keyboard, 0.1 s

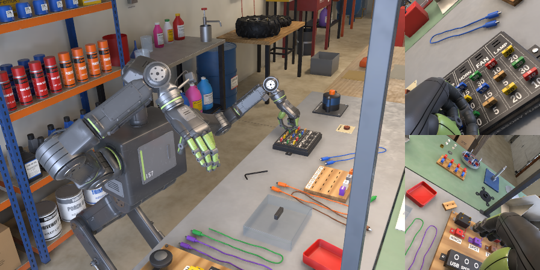R -39 491 892, 0 100 0, 76 0 -65, 96, tips 15 -12 123, 21 106 124, 4 106 125, -13 107 122, -28 104 102. L 337 782 1619, -6 100 3, -84 -7 53, 0, tips 18 -37 105, 20 -49 104, 6 -44 68, -10 -41 61, -21 -40 55. Base. Camera 1676, -2 44 90, 100 5 0

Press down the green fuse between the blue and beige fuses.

R> d2 w1 L> a1 r8 s3
